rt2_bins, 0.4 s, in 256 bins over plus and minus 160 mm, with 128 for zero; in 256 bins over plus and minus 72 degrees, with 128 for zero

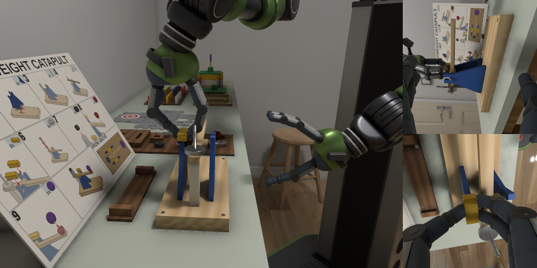R 586 -45 903, -9 9 -99, -76 64 13, 9, tips 0 -12 141, 12 14 146, -12 15 146. L 393 8 838, 76 -64 -4, -3 2 -100, 126, tips 0 75 145, 12 -74 147, -12 -74 147. Base. Camera 868 399 1069, -56 -77 -31, -81 59 0

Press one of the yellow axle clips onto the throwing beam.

0 130 128 135 128 128 128 255 128 115 140 128 142 138 128 141 137 128 128 128 128 128 128 0 128 128 128 128 128 128 128 128 128 128 128 128
